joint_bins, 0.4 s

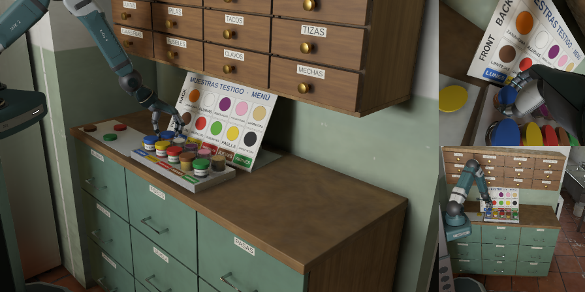R joints -39 40 113 -12 1, 483 358 920, 1 2 -100, 79 62 2, 43, tips 16 18 124, 21 76 125, 4 76 124. Torso joints 708. Base. Camera 1117 -1047 1500, -28 88 -38, 95 30 0

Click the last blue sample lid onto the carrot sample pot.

128 129 128 126 128 74 128 129 128 128 127 127 128 127 128 128 128 128 128
